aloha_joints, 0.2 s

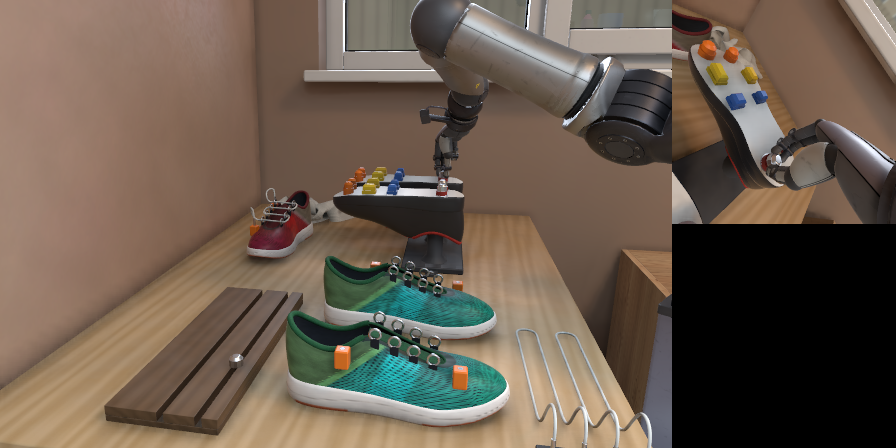R joints 132 47 -111 112 97 -41 -49, -112 -587 172, 1 0 -100, -62 -79 -1, 11, tips 11 27 104, 21 51 105, 6 50 105, -8 34 51. Torso joints 748. Base. Camera 855 112 382, -66 -70 -27, -73 68 0
[2.312, 0.825, -1.938, 1.949, 1.692, -0.718, -0.860, 0.13, 0.011, 0.027, 0.104, 0.021, 0.051, 0.105, 0.006, 0.050, 0.105, -0.008, 0.034, 0.051, 0.748, 0.000, 0.000, 0.000]

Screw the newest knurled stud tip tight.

[2.035, 0.826, -1.790, 1.856, 1.289, -0.717, 0.027, 0.00, 0.015, 0.039, 0.100, 0.019, 0.045, 0.103, 0.005, 0.044, 0.103, -0.008, 0.034, 0.049, 0.748, 0.000, 0.000, 0.000]
